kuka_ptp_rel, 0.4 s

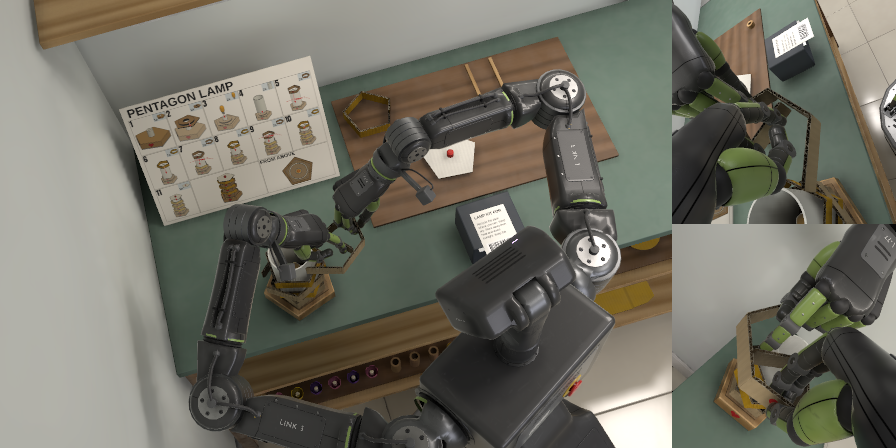R joints 96 46 -83 113 100 -55 -4, 430 -48 252, 5 10 -99, 31 94 11, 0, tips 16 39 124, 23 54 125, 7 52 125, -10 43 56, -22 42 51. L joints 89 32 -70 91 111 -87 -42, 442 64 256, 1 10 -99, 25 96 10, 0, tips 33 -78 94, 29 -110 121, 6 -40 64, -10 -38 58, -22 -38 55. Torso joints 386. Base. Camera -182 429 1740, 38 -27 -88, -71 -70 -9

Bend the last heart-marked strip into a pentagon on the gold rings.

L: PTP_REL {A1 -0.09, A2 -0.51, A3 -0.03, A4 -0.17, A5 -0.47, A6 0.47, A7 0.03}
